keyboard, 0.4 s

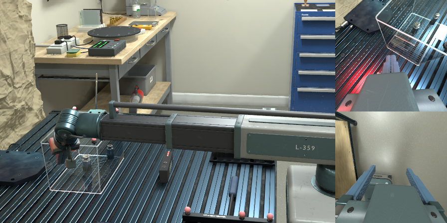R 890 726 1714, 0 100 0, 98 0 -21, 80. L -357 665 1381, -30 74 60, 89 0 45, 0. Camera 821, -1 35 94, 100 4 0

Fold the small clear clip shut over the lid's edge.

L> d3 r2 w15 i1 j1 z5
